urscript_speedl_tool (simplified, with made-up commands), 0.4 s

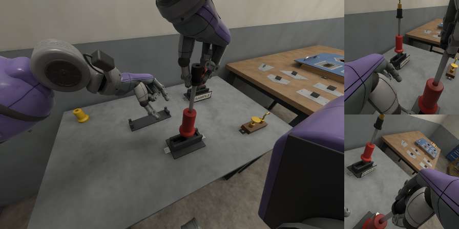R 54 133 243, 0 100 0, 81 -1 58, 24, tips 15 27 124, 24 66 125, 6 67 125, -10 43 56. L -32 229 259, 55 82 -15, -29 3 -96, 44, tips 15 -6 124, 15 -87 125, 6 -44 74, -10 -40 66. Base. Camera 425, 0 72 70, 100 0 0

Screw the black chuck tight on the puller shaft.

right: speedl(in_tool([0.000, -0.002, 0.000, -0.01, 0.00, -0.03]), a=5)
right: rq_move(193)
right: set_thumb([-0.009, -0.069, 0.023])
right: set_index([0.005, 0.035, 0.010])
right: set_middle([0.001, 0.034, 0.014])
right: set_ring([0.000, 0.000, 0.000])
left: speedl(in_tool([0.000, 0.000, 0.000, 0.00, 0.00, 0.00]), a=5)
left: rq_move(137)
left: set_thumb([0.000, 0.000, 0.000])
left: set_index([0.000, 0.000, 0.000])
left: set_middle([0.000, 0.000, 0.000])
left: set_ring([0.000, 0.000, 0.000])
set_base([0.000, 0.000, 0.000])
